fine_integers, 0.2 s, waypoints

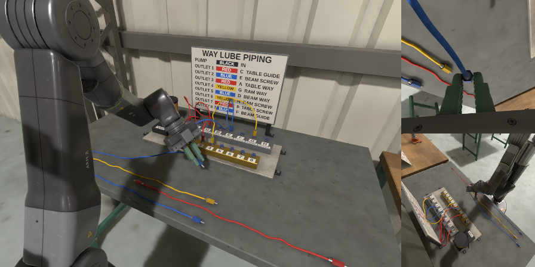R 501 -28 905, 2 -59 -80, 92 -31 26, 13. Base. Camera 27 -307 1356, 74 42 -53, 49 -87 0
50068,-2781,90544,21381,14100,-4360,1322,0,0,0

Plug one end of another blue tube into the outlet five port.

51519,-2842,91762,22866,13136,-3125,40,13,4,0
